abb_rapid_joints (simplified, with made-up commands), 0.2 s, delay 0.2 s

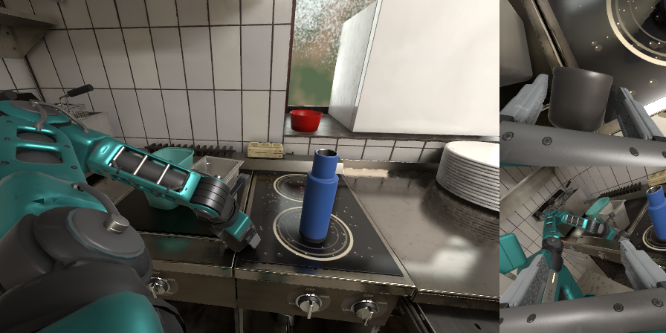R joints 61 36 -7 122 -56 78 16, 296 -90 417, -12 97 -19, 92 3 -40, 94. L joints 40 104 -64 141 42 -58 -112, 333 404 43, 49 22 -84, 20 -97 -14, 88. Torso joints 219. Camera 97 72 429, 56 71 -43, 78 -62 0
T_ROB_R: MoveAbsJ [60.8,35.6,-7.3,122.1,-55.8,78.4,16.0], v10, fine, tool0;
T_ROB_R: g_MoveTo 94.0;
T_ROB_L: MoveAbsJ [39.5,104.2,-64.3,141.3,42.5,-58.2,-111.7], v10, fine, tool0;
T_ROB_L: g_MoveTo 87.7;
Set_torso [218.6];

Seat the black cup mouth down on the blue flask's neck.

T_ROB_L: MoveAbsJ [38.7,107.3,-70.7,137.6,37.5,-41.8,-107.8], v150, fine, tool0;
